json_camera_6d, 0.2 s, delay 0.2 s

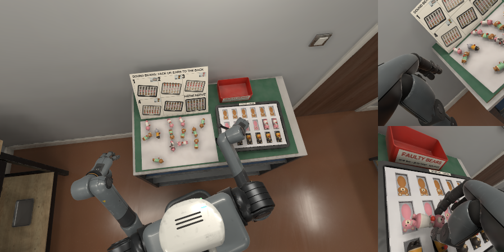R 264 17 1177, 0 35 94, 61 -75 28, 11, tips 16 28 124, 25 65 125, 6 45 64, -14 43 57. L -353 199 978, 1 35 93, -6 93 -35, 96, tips 17 13 122, 29 -106 123, 6 -107 125, -18 -107 121. Base. Camera 2093, -1 -36 -93
{"right": {"position": [0.264, 0.017, 1.177], "rotation": [-0.795, -0.570, 0.208, 0.607, -0.745, 0.276], "gripper": 0.011, "thumb": [0.016, 0.028, 0.124], "index": [0.025, 0.065, 0.125], "middle": [0.006, 0.045, 0.064], "ring": [-0.014, 0.043, 0.057]}, "left": {"position": [-0.353, 0.199, 0.978], "rotation": [0.998, 0.052, -0.035, -0.061, 0.934, -0.353], "gripper": 0.096, "thumb": [0.017, 0.013, 0.122], "index": [0.029, -0.106, 0.123], "middle": [0.006, -0.107, 0.125], "ring": [-0.018, -0.107, 0.121]}, "base": [0.000, 0.000, 0.000]}

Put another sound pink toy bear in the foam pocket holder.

{"right": {"position": [0.306, 0.010, 1.179], "rotation": [-0.447, -0.838, 0.312, 0.895, -0.419, 0.155], "gripper": 0.000, "thumb": [0.018, 0.038, 0.121], "index": [0.024, 0.055, 0.122], "middle": [0.006, 0.045, 0.064], "ring": [-0.013, 0.042, 0.057]}, "left": {"position": [-0.353, 0.199, 0.978], "rotation": [0.998, 0.052, -0.035, -0.061, 0.934, -0.353], "gripper": 0.096, "thumb": [0.017, 0.013, 0.122], "index": [0.029, -0.106, 0.123], "middle": [0.006, -0.107, 0.125], "ring": [-0.018, -0.107, 0.121]}, "base": [0.000, 0.000, 0.000]}
